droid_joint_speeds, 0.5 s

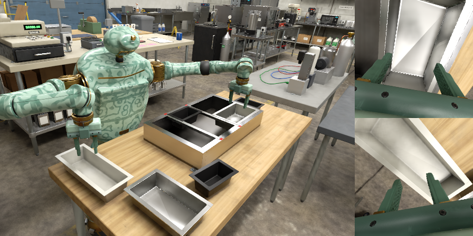R joints 117 74 -85 127 -123 123 36, 432 -319 906, 1 0 -100, 42 91 0, 47. L joints 108 73 -75 84 -141 134 57, 524 507 917, -1 0 -100, 99 10 -1, 80. Torso joints 165. Base. Camera 1171 -608 1431, -63 63 -45, 69 73 6

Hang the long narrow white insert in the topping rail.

[-0.04, -0.03, -0.04, 0.09, 0.02, -0.11, -0.55, 0.58, 0.00, 0.00, 0.00, 0.00, 0.00, 0.00, 0.00, 0.27, 0.000, 0.000, 0.000, 0.000]
